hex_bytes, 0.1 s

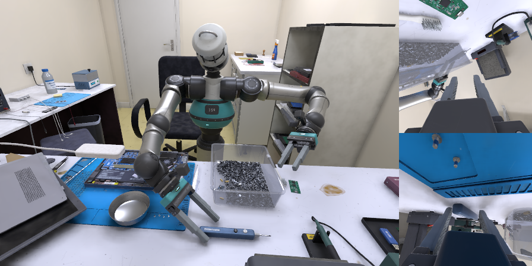R 31 454 349, 73 57 -37, 46 -1 89, 56. L 272 361 494, -62 31 -72, 67 -28 -69, 33. Camera 472, 0 46 89, 100 -1 0

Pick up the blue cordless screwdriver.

80C8008098008008004CC800800800800800800967
